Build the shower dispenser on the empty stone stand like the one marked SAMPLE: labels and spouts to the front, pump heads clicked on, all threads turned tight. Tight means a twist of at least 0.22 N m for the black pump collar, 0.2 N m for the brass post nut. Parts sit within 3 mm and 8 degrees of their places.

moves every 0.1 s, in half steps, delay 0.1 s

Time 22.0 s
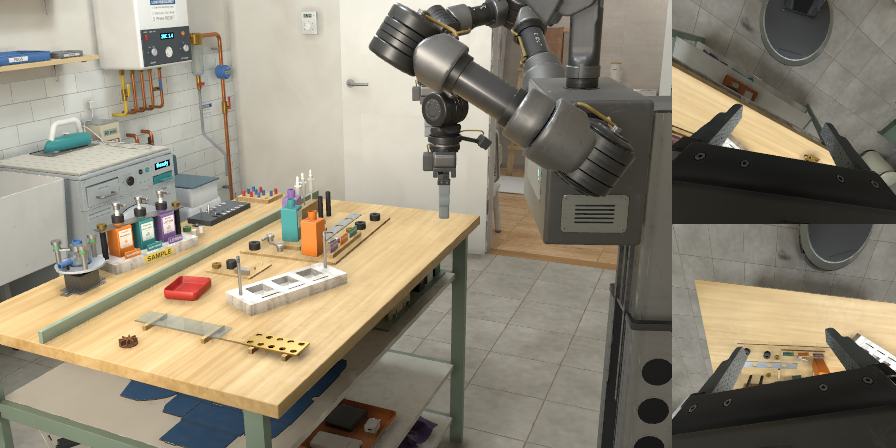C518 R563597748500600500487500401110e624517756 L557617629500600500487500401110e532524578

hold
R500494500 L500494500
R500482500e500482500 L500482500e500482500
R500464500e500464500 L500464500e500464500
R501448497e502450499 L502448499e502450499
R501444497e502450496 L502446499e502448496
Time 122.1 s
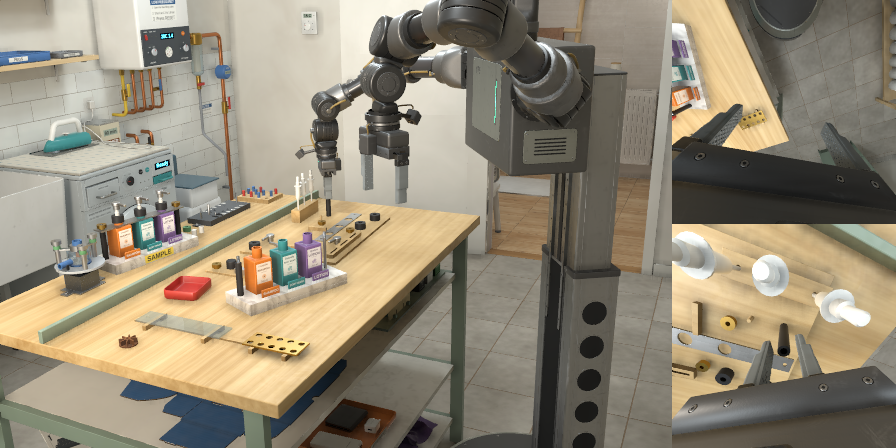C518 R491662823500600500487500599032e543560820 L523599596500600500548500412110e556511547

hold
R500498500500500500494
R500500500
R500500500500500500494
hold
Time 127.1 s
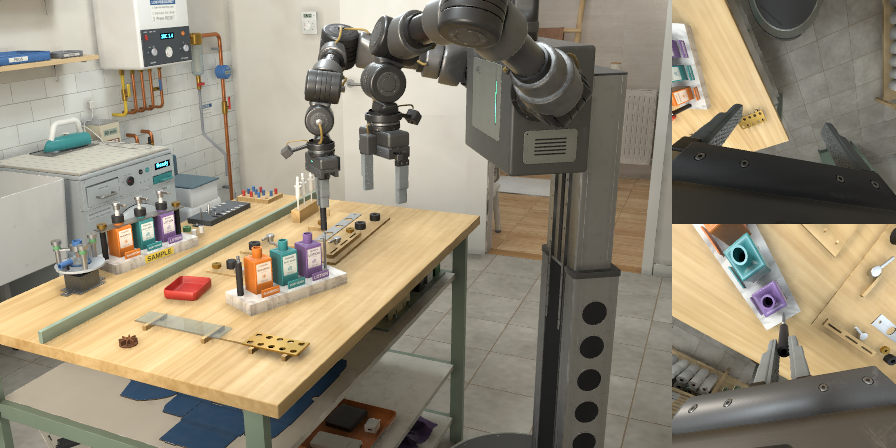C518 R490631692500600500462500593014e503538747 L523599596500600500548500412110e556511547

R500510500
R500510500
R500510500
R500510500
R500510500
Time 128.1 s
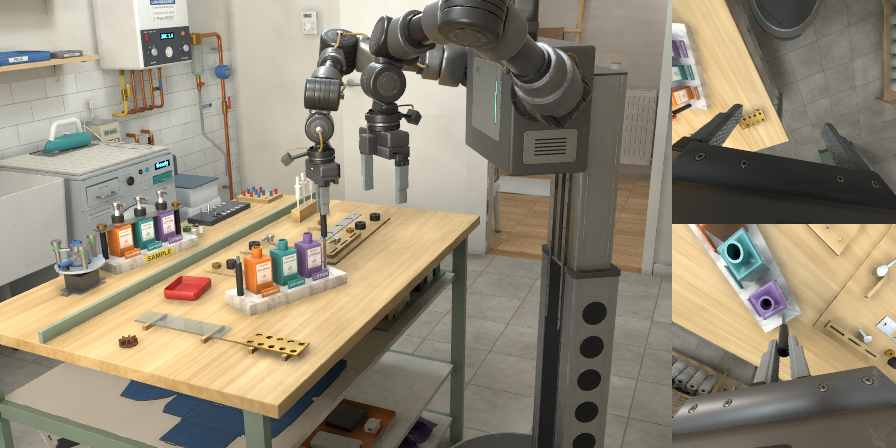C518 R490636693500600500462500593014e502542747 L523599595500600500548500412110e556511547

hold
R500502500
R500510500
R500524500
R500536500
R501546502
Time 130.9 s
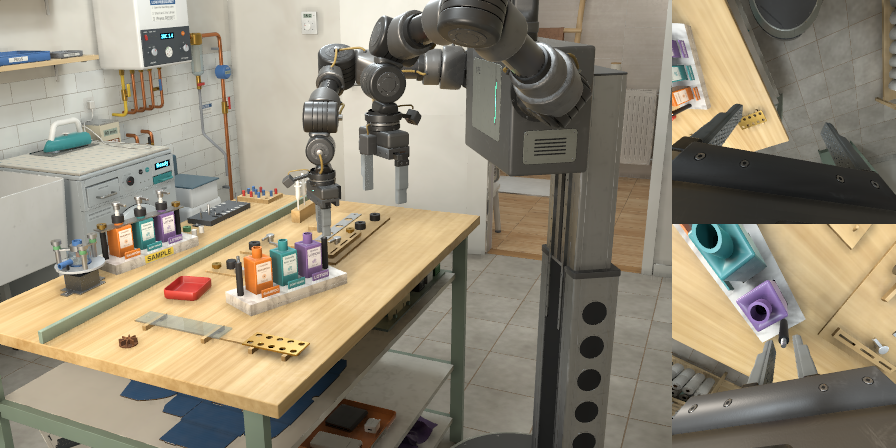C518 R490648693500600500462500592029e502550745 L523599595500600500548500412110e556511547

R507472575500484500500
R508494600500478500500
R509510617500474500500
R511522624500474500500e527500602
R511526624500474500500
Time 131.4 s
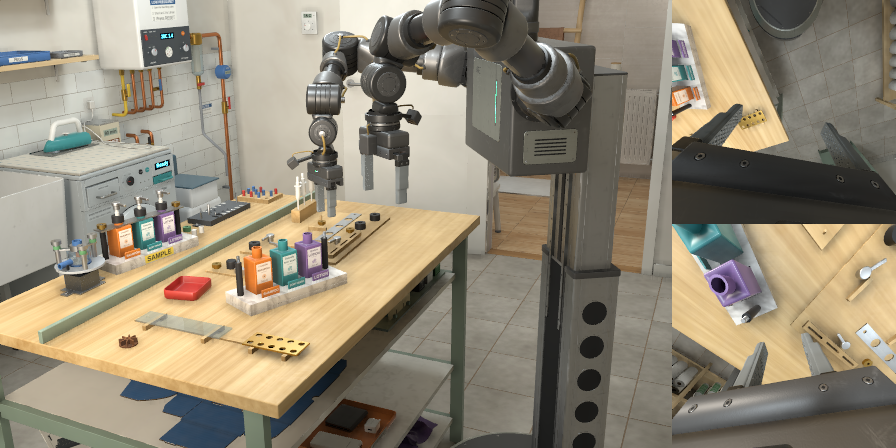C518 R492642712499600500449500586048e505544764 L523599595500600500548500412110e556511547

R511526624500472500500
R513526624500472500500
R511526624502472499500
R511526624502474499500e557526596
R509526625500472500500e565528595
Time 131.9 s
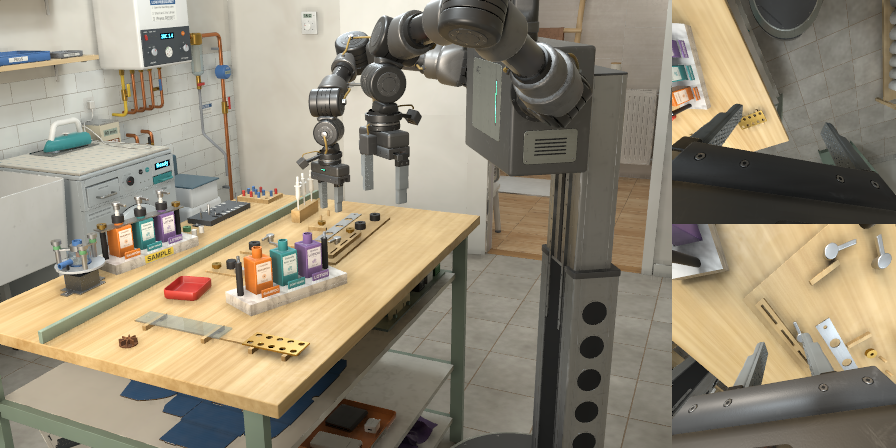C518 R495649743499600500430500571048e515546790 L523599595500600500548500412110e556511547

R511526624500472500500e569530588
R511526624500472500500e570528579
R511524622500474500500e569522569
R511524618500474500500e564514558
R510524606500476500500e557520547
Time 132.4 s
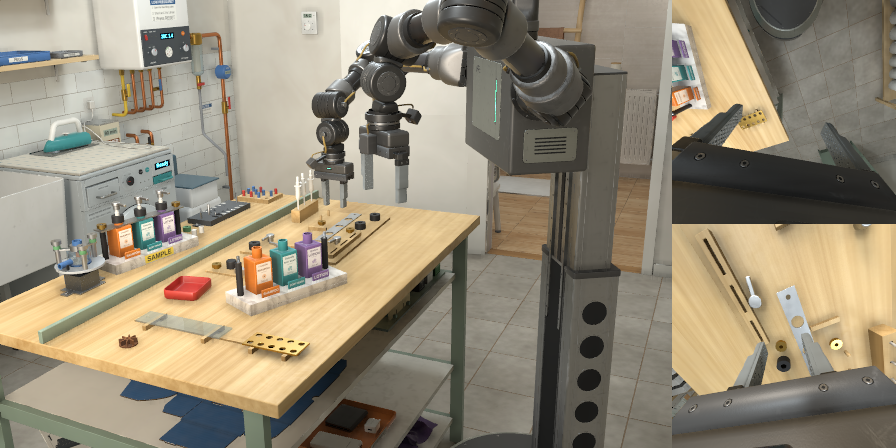C518 R497654771500600500417500555048e532553812 L523599596500600500548500412110e556511547

R506516582501480502500e547522538
R507512556503488501500
R503506530502492499500
hold
R498500501500500500500
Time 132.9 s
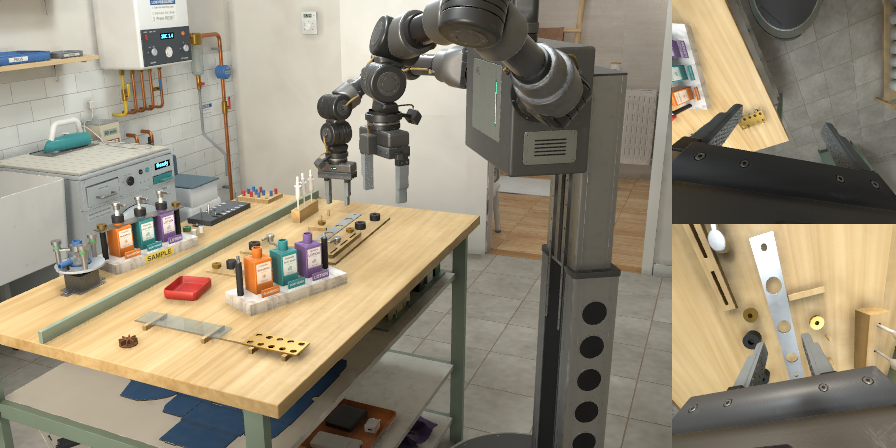C518 R499659792500600500409500540048e542557820 L523599596500600499548500412110e556511547

hold
hold
R502506499
R502516499
R502532499
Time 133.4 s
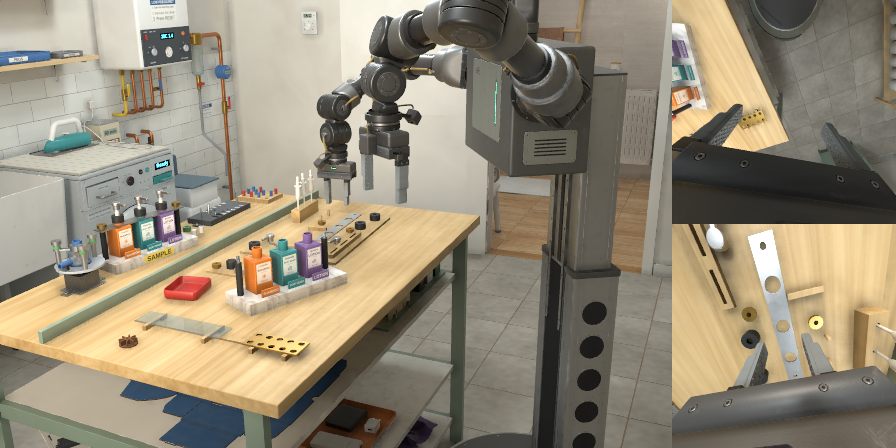C518 R499659793500600500409500540048e542557820 L523599596500600500548500412110e556511547

R502546499
R502556499
R500560500
R500556500
R500546500
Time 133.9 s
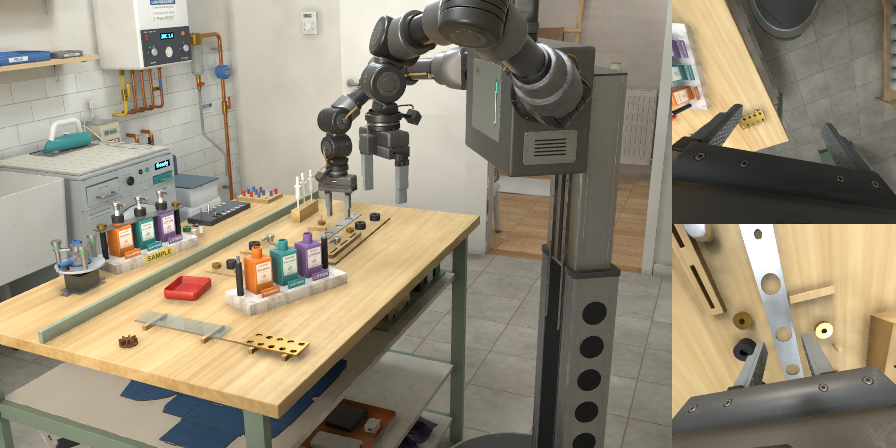C518 R499671792500600500409500540048e540562817 L523599596500600500548500412110e556511547

R502528499
R500514500500500500460
R500504500500500500460
R500500500500500500460
hold
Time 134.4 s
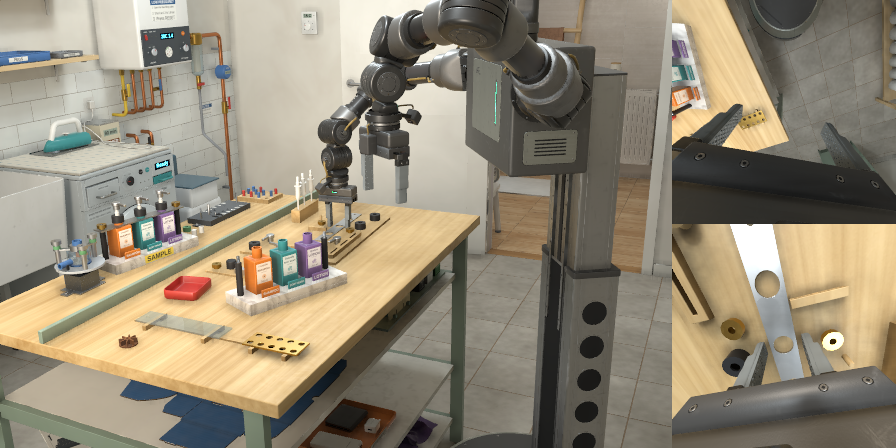C518 R499678792500600500409500540048e538566816 L523599596500600500548500412110e556511547

hold
R500500500500500500460
R500500500500500500464
hold
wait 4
R500490500
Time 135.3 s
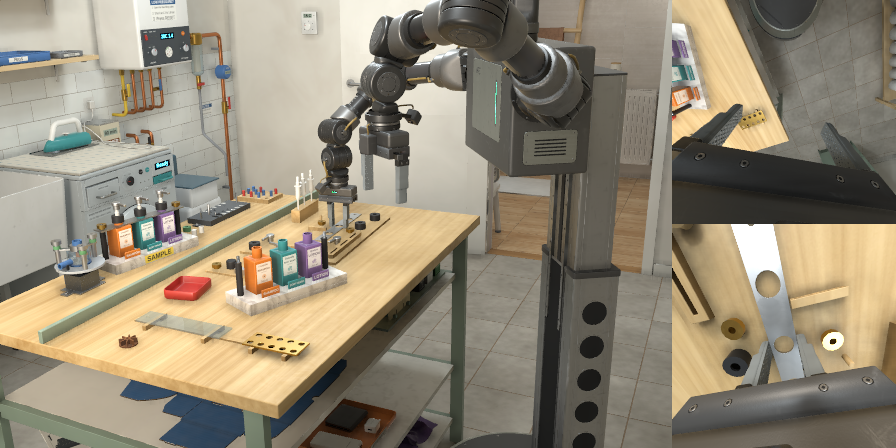C518 R499678792500600500409500540035e538566816 L523599596500600500548500412110e556511547

R499476498
R499452496
R498436488
R491430465500504500500
R485436438500508500500
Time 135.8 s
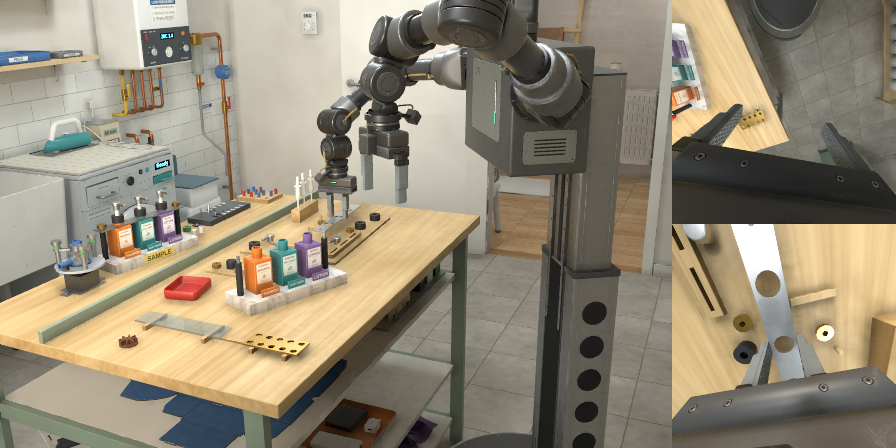C518 R499668791500600500409500541035e540562817 L523599596500600499548500412110e556511547

R474450408500510500500e448476460
R467460387500512500500
R463464373500514500500
R465466373500514500500
R466464375500514500500
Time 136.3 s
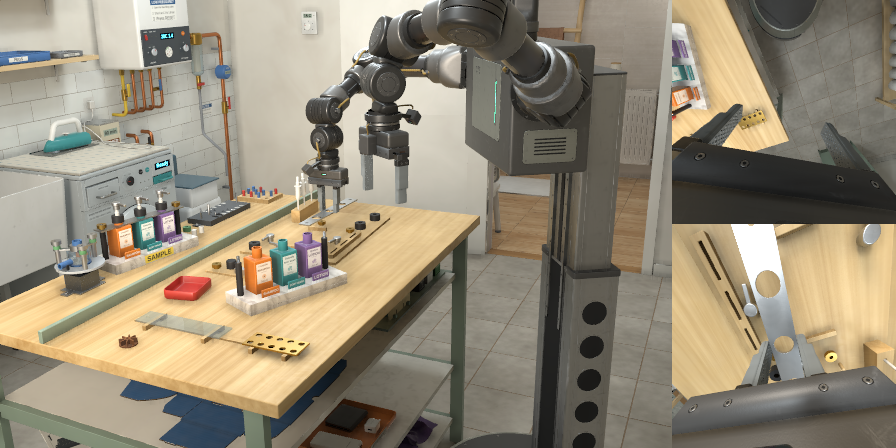C518 R492657766500600500413500550035e528557807 L523599596500600499548500412110e556511547

R467464372500514500500
R465464373500514500500
R465466373498512501500e442484399 Le500502500
R465466373498512501500e448482393 Le500502500
R465466375500512500500e454478386
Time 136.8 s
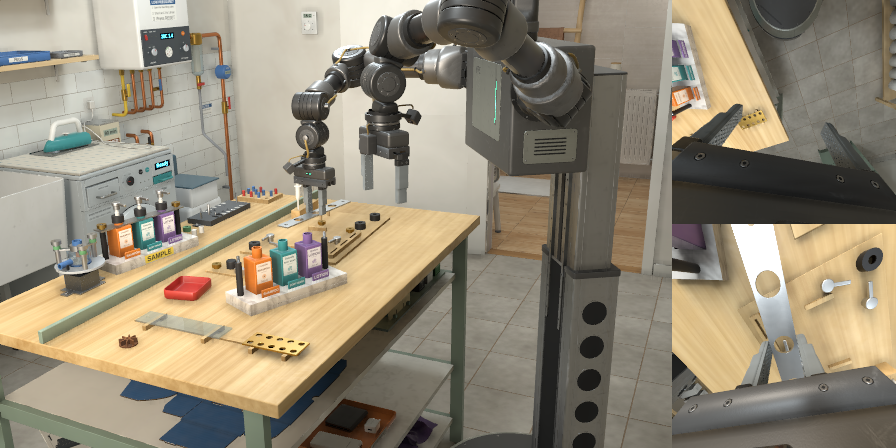C518 R483649734500600500420500560035e512555785 L523599596500600499548500412110e556511547

R465464375501514502500e461468380
R465464373499514503500e469470373
R465466375499514503500e478480375
R467470372500514500500e486480366
R465478373500514500500e494482359
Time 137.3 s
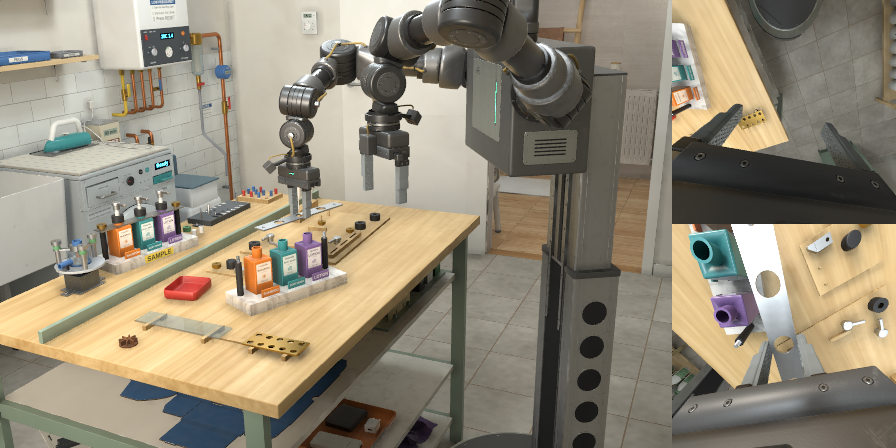C518 R475642706500600500427500568035e503549755 L523599595500600499548500412110e556511547

R466490377498512501500e504494363
R469508386499512503500
R475522405501510502500
R482526436501508502500
R489522464
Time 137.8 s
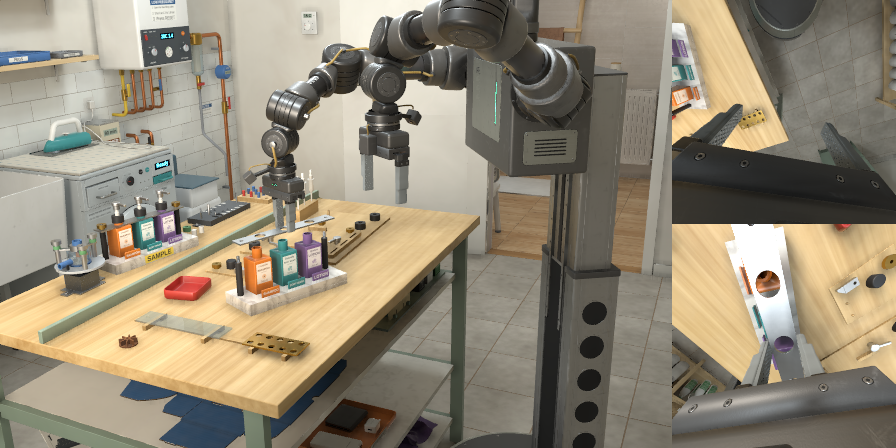C518 R467642675500600500436500576035e504550721 L523599595500600500548500412110e556511547

R495514489
R499504498
hold
hold
hold
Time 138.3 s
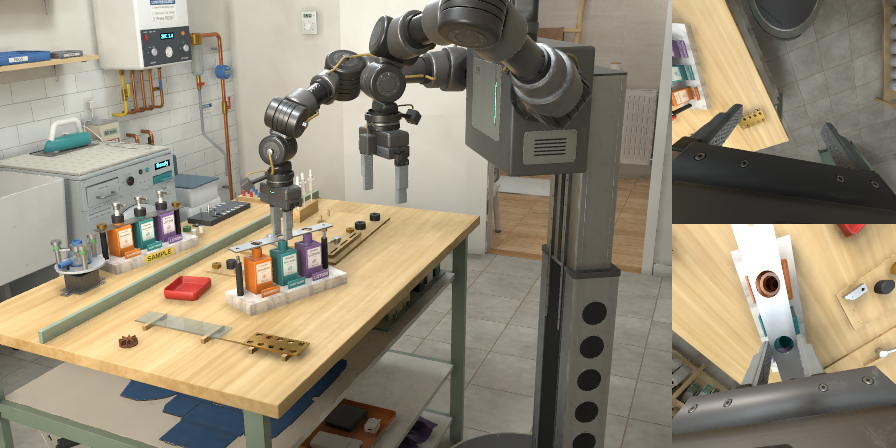C518 R466644672499600500436499577035e505553714 L523599596500600499548500412110e556511547

R500500500499500498500
R499502503501502497500
R499506504501502497500
R501508502
R501510502
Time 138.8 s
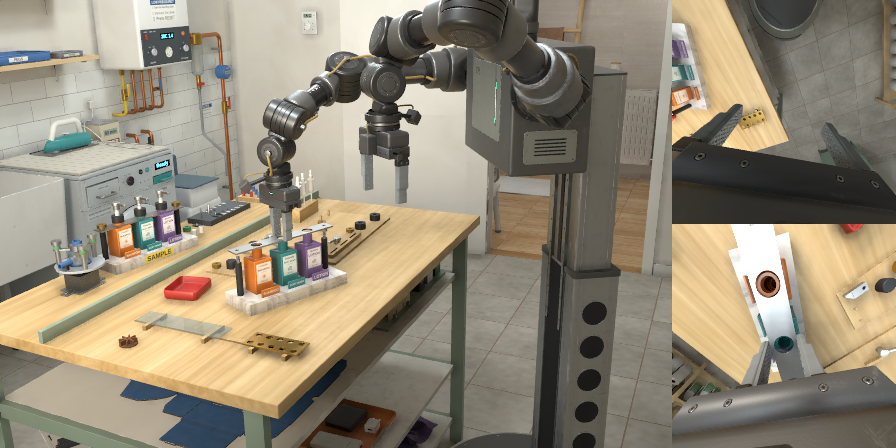C518 R465645672501600501437500578035e506554713 L523599595500600500548500412110e556511547

R500510500
R500510500
R502510499
R503512501
R501512502
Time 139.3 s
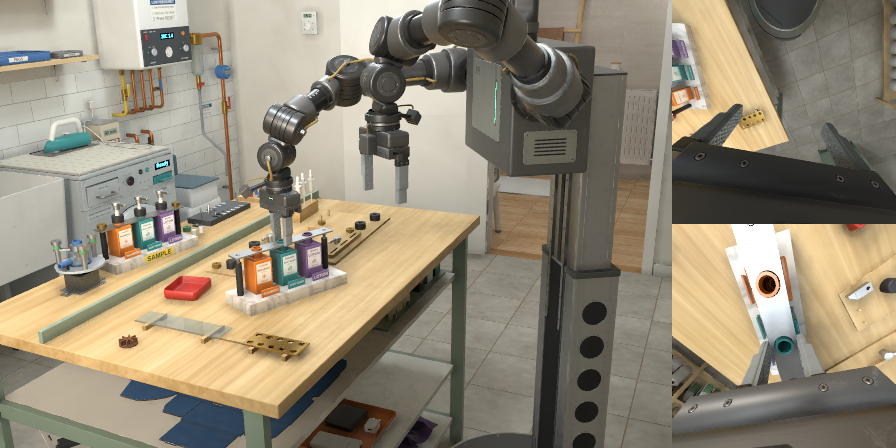C518 R465649672501600501437500578035e506556712 L523599595500600500548500412110e556511547

R500510500
R500508500
R500510500
R500510500
R500508500
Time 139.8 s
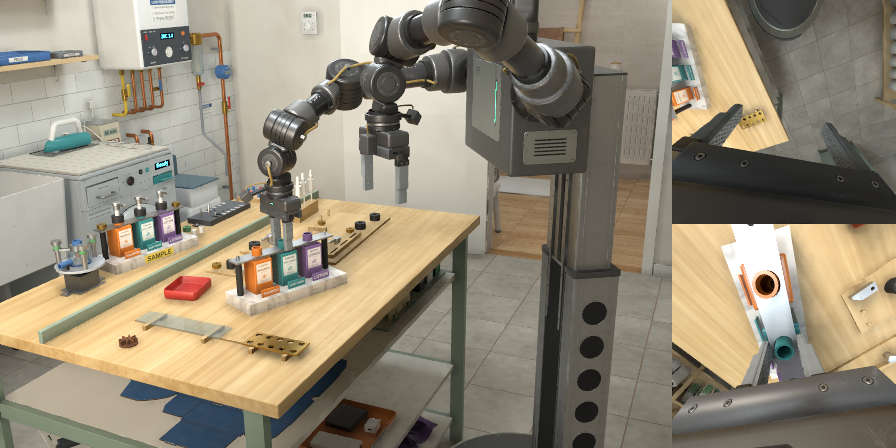C518 R465651672501600501437500578035e506559712 L523599595500600500548500412110e556511547

hold
hold
R500498500
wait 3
R500500500500500500511
hold
hold
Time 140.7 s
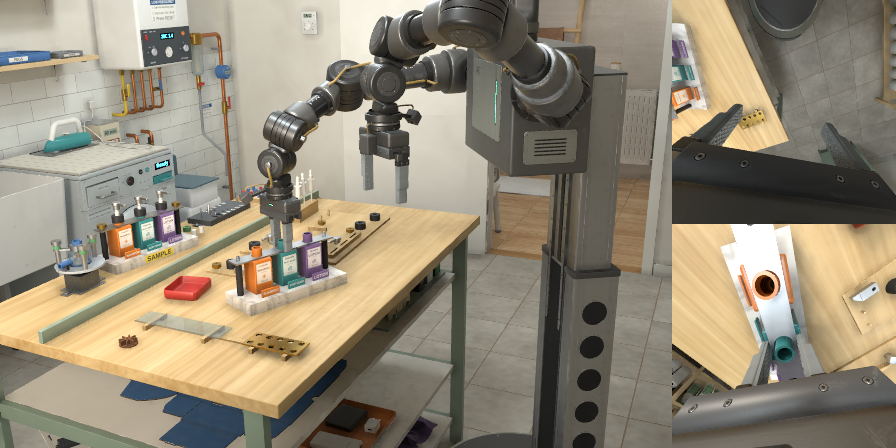C518 R465652672501600501437500578035e506559712 L523599596500600500548500412110e556511547

hold
hold
R503494501
R503484503
R501464504
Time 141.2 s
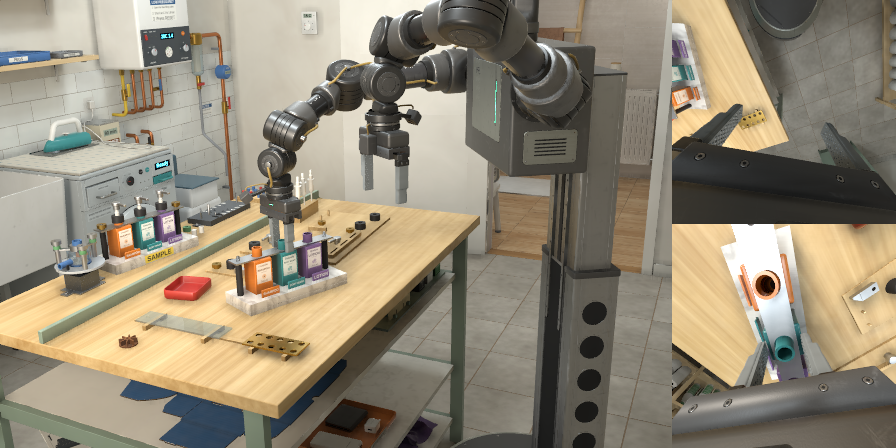C518 R465652672501600501437500578046e506559712 L523599595500600500548500412110e556511547

R502448506500500500496
R507442517500496500500
R516448537499492498500
R524464566499488498500
R534480590500482500500
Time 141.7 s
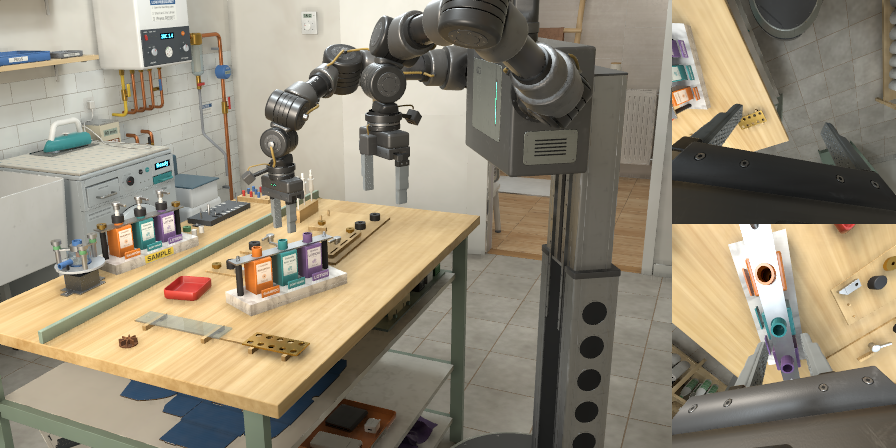C518 R467641675501600500435500576046e504550719 L523599595500600500548500412110e556511547

R543498606500478500500
R545508612499478498500
R548520615499478498500
R546526614500476500500
R547532613500476500500
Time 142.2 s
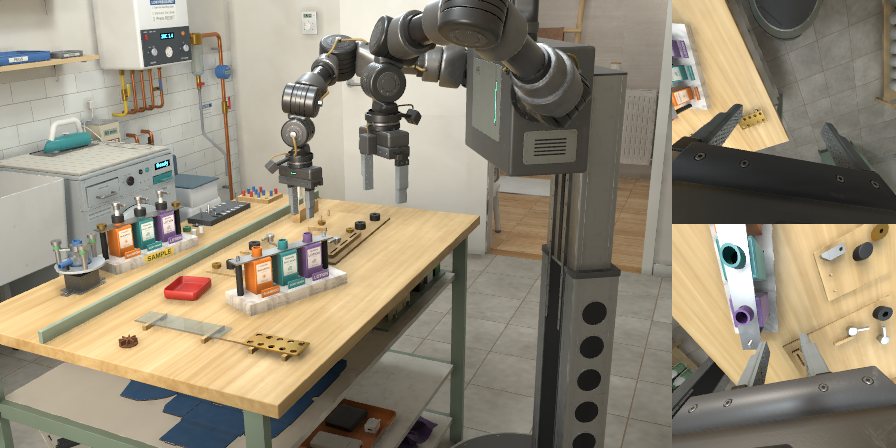C518 R478641704500600500422500562042e502545750 L523599596500600500548500412110e556511547

R546534614501476497500
R546538616501478497500e528508604
R546536616500478500500e535508600
R547536613500478500500
R547536613500476500500
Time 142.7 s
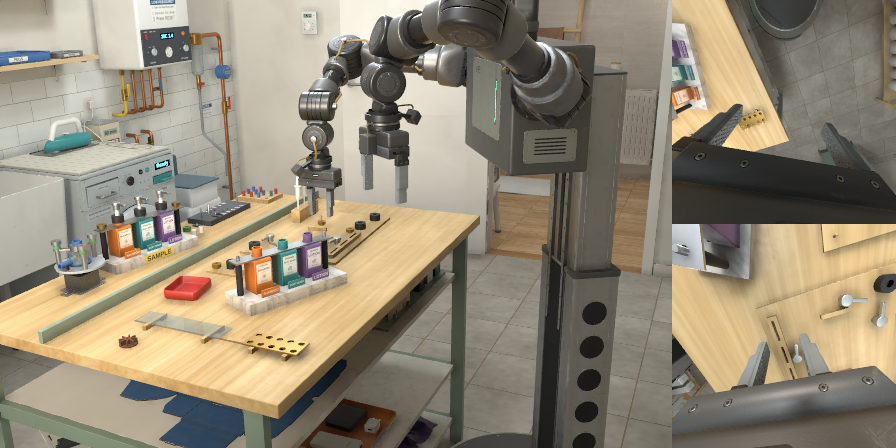C518 R489650732500600500411500545042e508548777 L523599596500600500548500412110e556511547

R545534612500476500500e557528604
R546536614500478500500e565536603
R546538614500478500500e569530594
R545540612500478500500e576534590 Le498496501
R543546604500478500500e577540579
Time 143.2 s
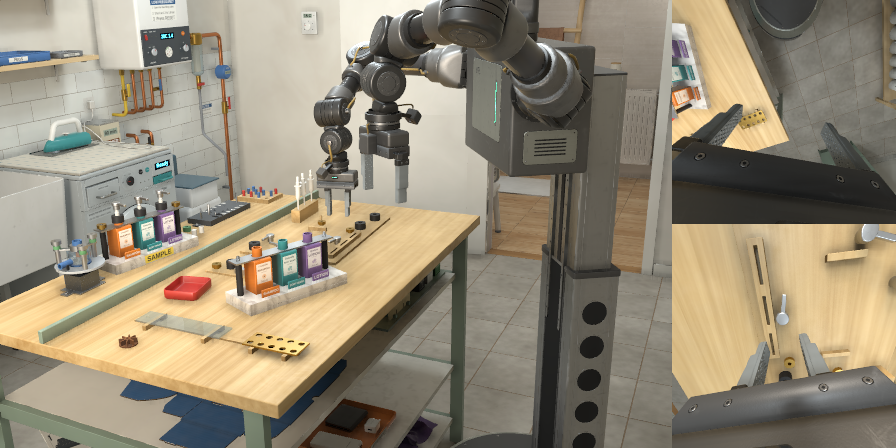C518 R500659760500600500404500526042e523554802 L523599596500600500548500412110e556511547

R537548593500480500500e568532563
R528540569500486500500e545518538
R516528545500492500500e527514521
R506514519500496500500
hold
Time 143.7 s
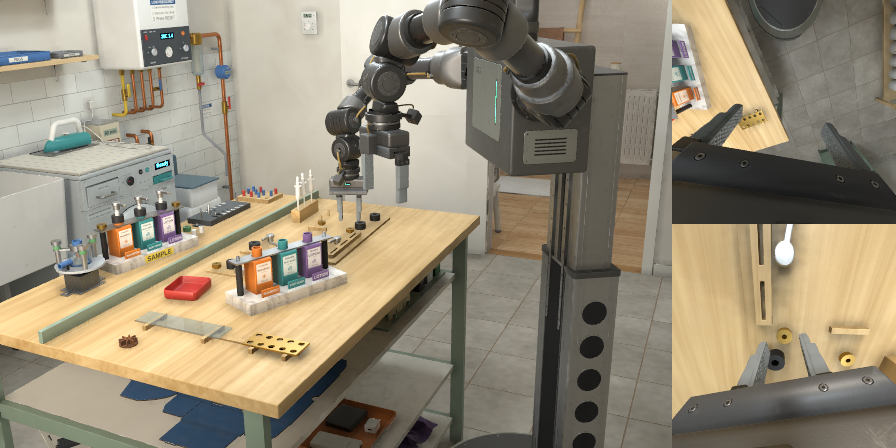C518 R508668778500600500401500514042e537561816 L523599596500600500548500412110e556511547

hold
R500498500
hold
hold
R499510498
R499522498
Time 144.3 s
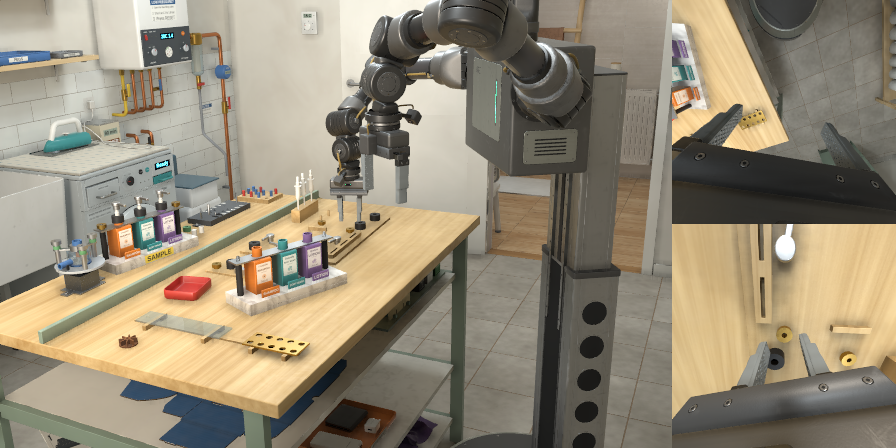C518 R508668779500600500401500514042e538561816 L523599596500600500548500412110e556511547

R499536498
R499542498
R500534500
R500520500500500500460
R500508500500500500460
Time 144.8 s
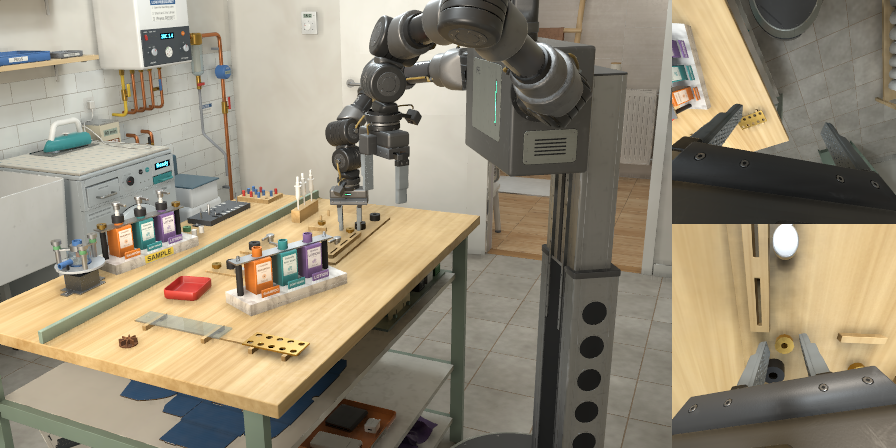C518 R508676778500600500401500514042e536566814 L523599596500600500548500412110e556511547

R500502500500500500460
R500500500500500500463
hold
hold
hold
hold
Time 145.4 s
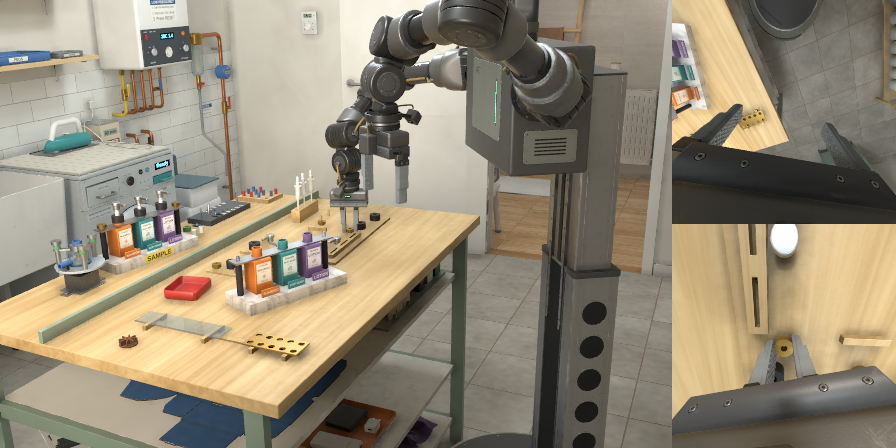C518 R507677778500600500401500514023e536566814 L523599596500600500548500412110e556511547

R500490500
R500478500
R499458498
R500444492500496500500
R496436474500490500500
R492438454500484500500
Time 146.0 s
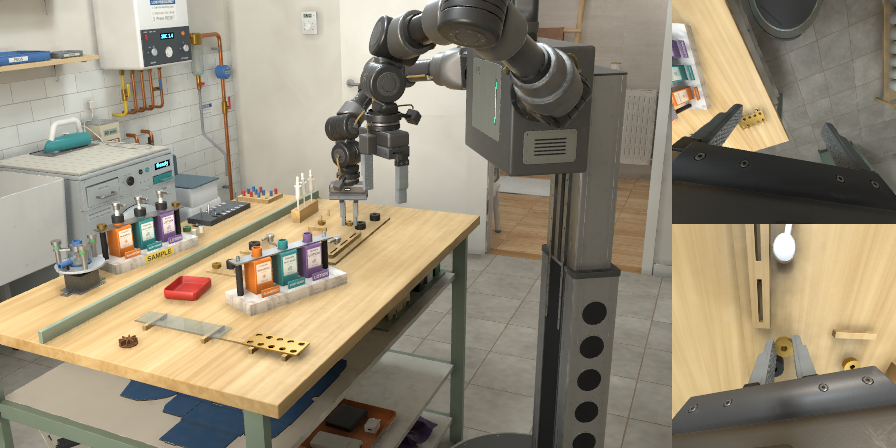C518 R507670778500600500401500513023e537563816 L523599596500600500548500412110e556511547

R481446424500474500500e452470460
R474456403500466500500e433470439
R475462386502460499500
R480464381502460499500
R481464378500458500500
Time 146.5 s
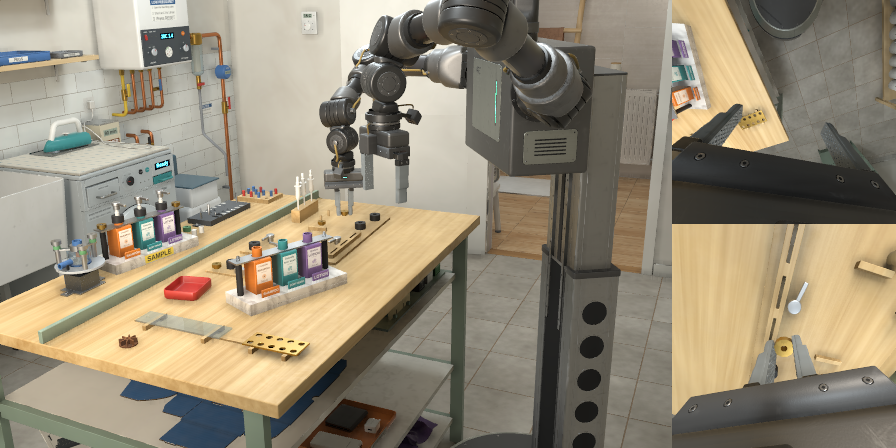C518 R503658759500600500401500490023e526556805 L523599596500600499548500412110e556511547

R480464381499458498500
R478462381497458499500
R477464384498460501500
R477464384500460500500e455468395
R475464380500458500500
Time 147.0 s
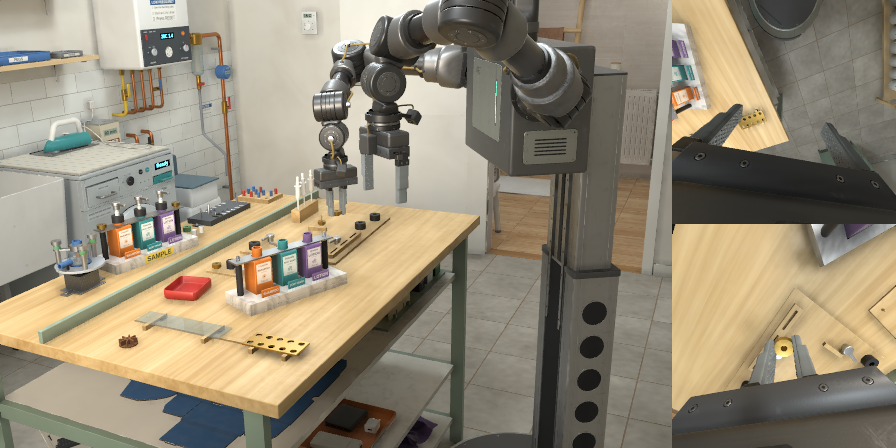C518 R498649729500600500411500455023e510551781 L523599596500600499548500412110e556511547

R475470380500458500500
R476480382498460501500
R481496399499464503500
R484510415499470503500
R489520445500480500500
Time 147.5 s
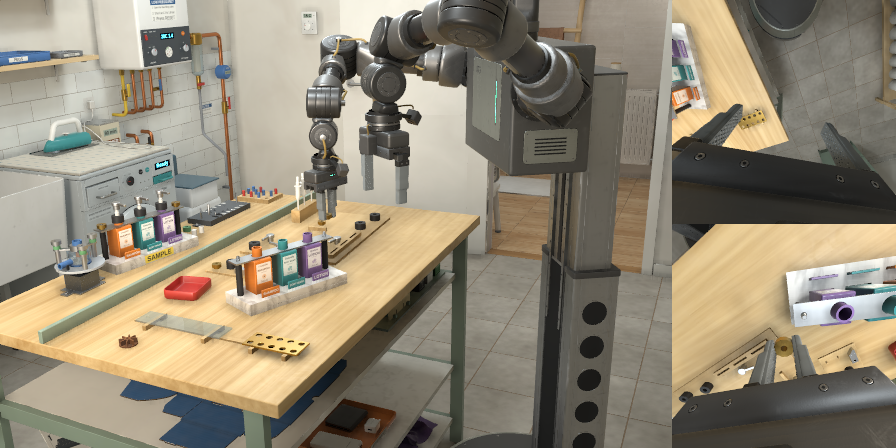C518 R492643700500600500431500427023e503546754 L523599595500600500548500412110e556511547

R492518469500488500500
R496510489
hold
hold
hold
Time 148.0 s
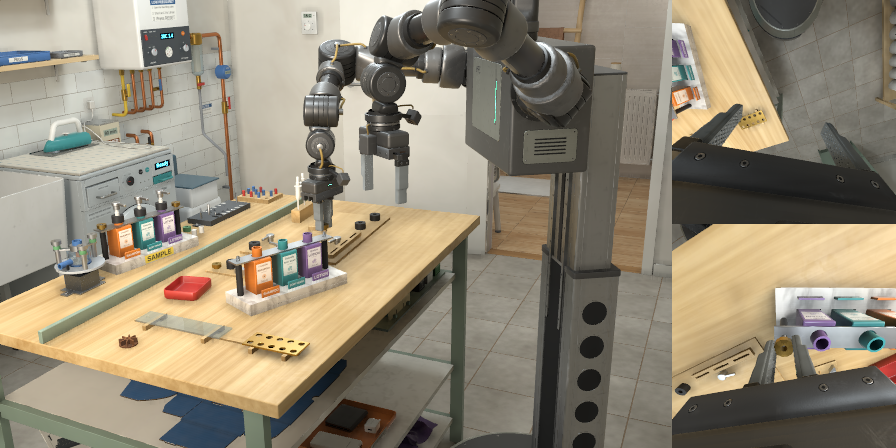C518 R490646692500600500439500421023e502548745 L523599595500600500548500412110e556511547

hold
R500502500
R500506500
R501508502
R501510502
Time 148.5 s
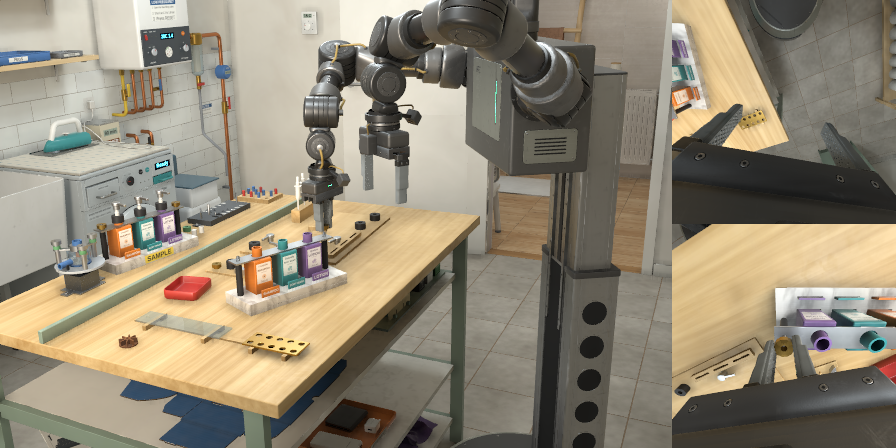C518 R490647692500600500439500421023e502549745 L523599595500600500548500412110e556511547

R501512502
R500512500
R500512500
R500512500
R500510500
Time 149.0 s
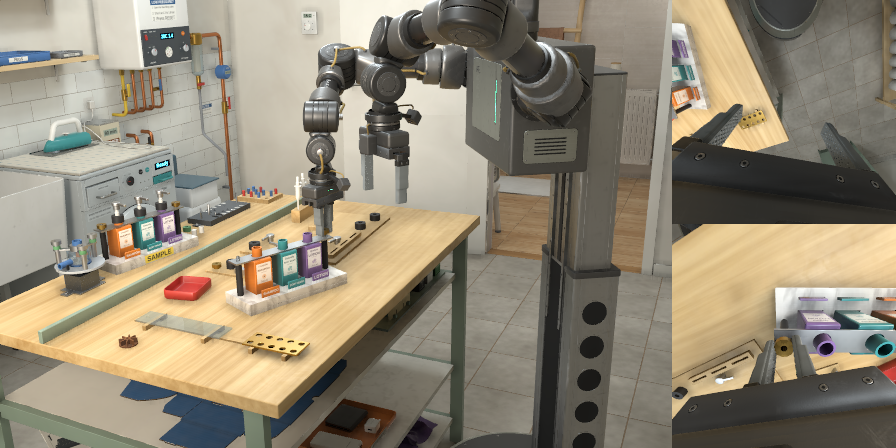C518 R490650692500600500439500421023e501551745 L523599595500600500548500412110e556511547

R500500500
hold
hold
hold
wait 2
R500500500500548500500
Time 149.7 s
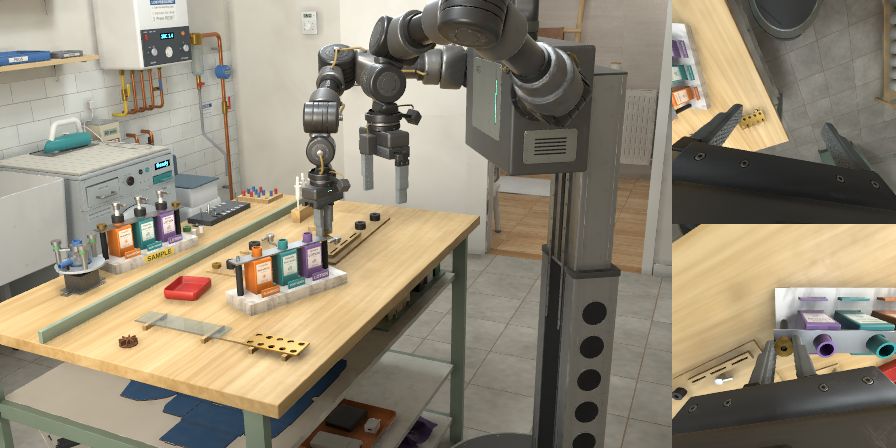C518 R490650692500600500439500421023e501551745 L523599596500600500548500412110e556511547

R500502500500596500500
R500502500500624500500
R500502500500624500500
R500502500500624500500e501510504
R500502500500624500500e500502500
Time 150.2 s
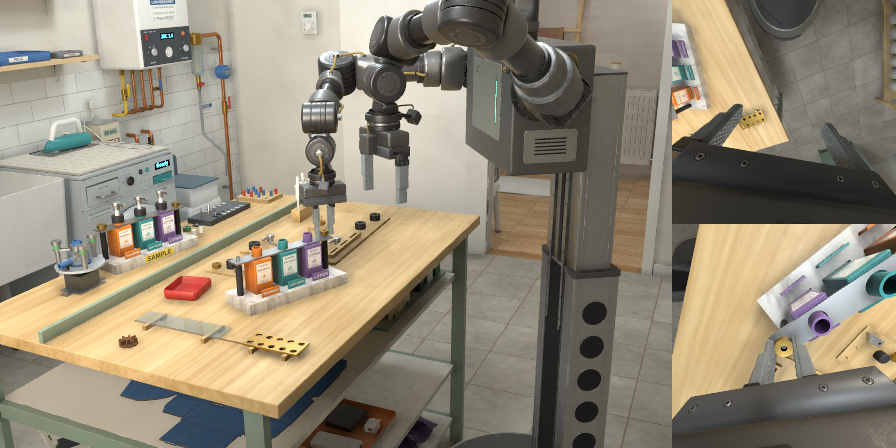C518 R490650692500600500404500471023e501556746 L523599595500600500548500412110e556511547

R500502500500626500500e500500500
R500502500500626500500e500500500
R500502500500624500500
R500502500500624500500e500502500
R500502500500626500500e500500500
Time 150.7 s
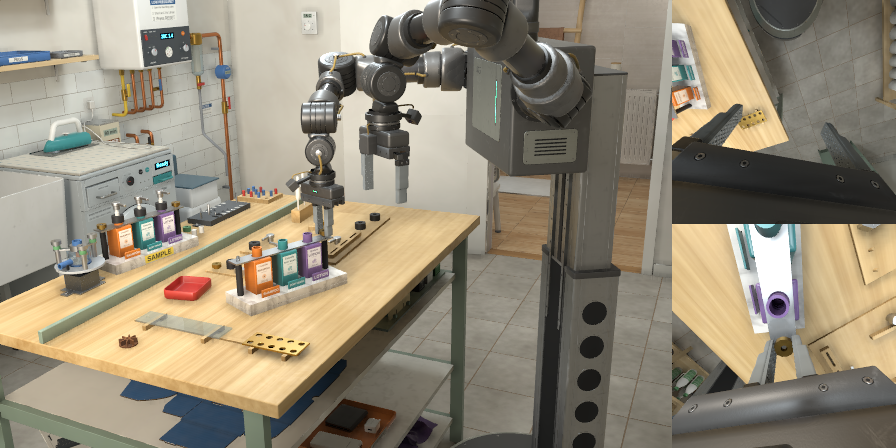C518 R490650692500600500436500577023e501557746 L523599596500600500548500412110e556511547

R500502500500626500500e499494498
R500502500500626500500e501502502
R500502500500626500500e500500500
R500502500500626500500e500502500
R500502500500626500500
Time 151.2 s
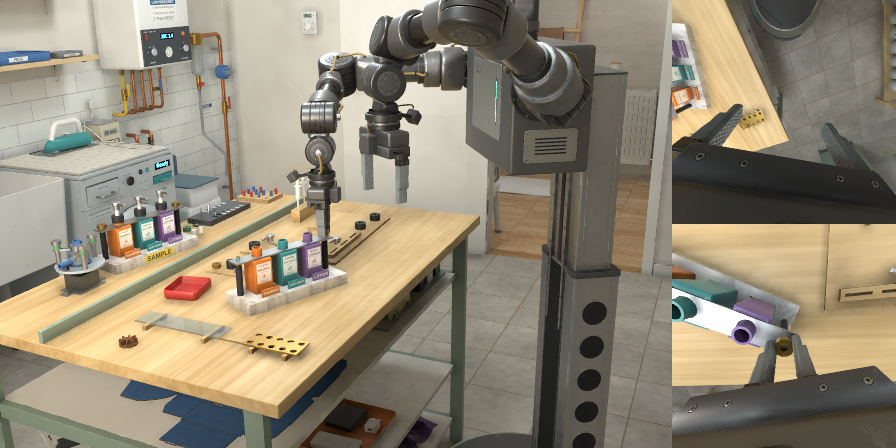C518 R490650692500600500538500593023e501556747 L523599596500600500548500412110e556511547

R500502500500626500500e501502502
R500502500500626500500
R500502500500626500500e499496498
R500502500500624500500e499498498
R500502500500626500500e499496496
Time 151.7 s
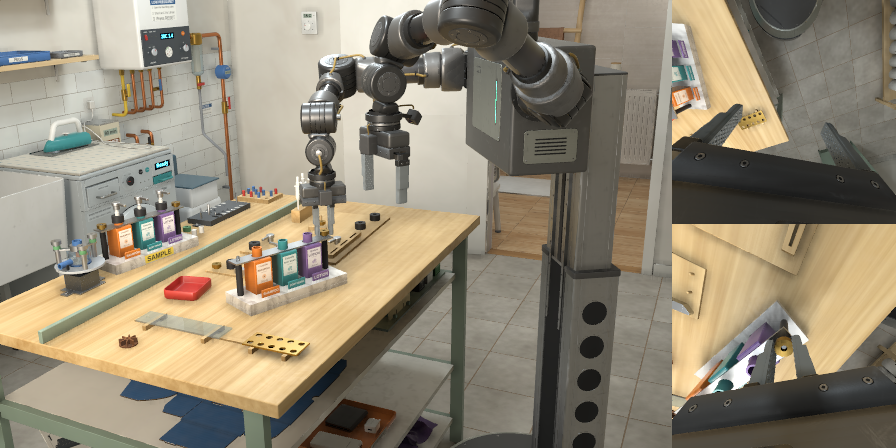C518 R490650693500600500599500511023e502557747 L523599596500600500548500412110e556511547

R500502500500626500500e499498498
R500502500500626500500
R500502500500622500500
R500502500500606500500e501510502
R500502500500584500511e499496496
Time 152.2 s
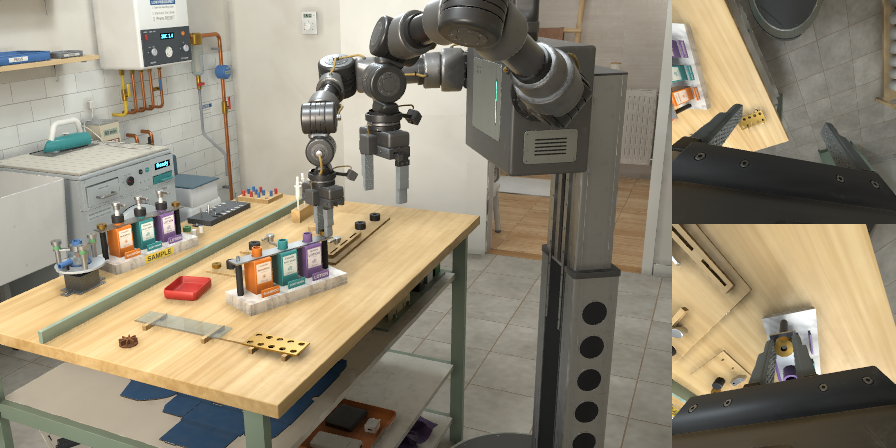C518 R490650692500600500558500418023e502558747 L523599595500600500548500412110e556511547

R500502500500550500500
hold
hold
R501500502500492500500
R501496502500452500500e499484496
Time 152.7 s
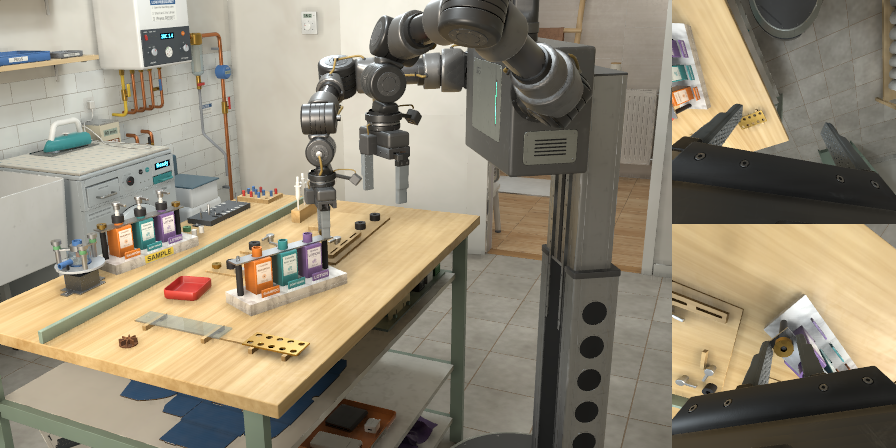C518 R490651692500600500522500402034e502558747 L523599595500600500548500412110e556511547

R500494500500406500500
R499494498500378500500
R502498499500374500500e500472492
R500498500500374500500
R500500500500374500500
